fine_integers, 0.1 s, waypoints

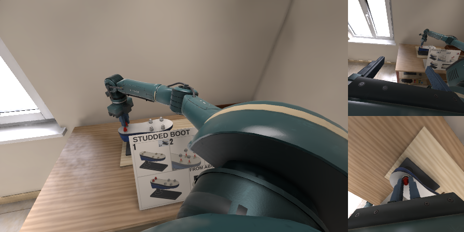R 585 -356 179, 0 1 -100, 19 -98 -1, 15. L 266 311 600, 64 -62 -45, -74 -66 -13, 110. Base. Head -54 38. Camera 80 -70 633, 46 -64 -62, -81 -59 0
58489,-35635,17873,-31173,-2911,-68,1537,26628,31073,60019,21801,-10765,14261,11000,0,0,0,-9432,6627

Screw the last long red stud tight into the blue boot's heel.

58477,-35620,17790,-29328,11024,141,955,26644,31063,60019,21801,-10762,14261,11000,-2,-9,4,-9390,6633
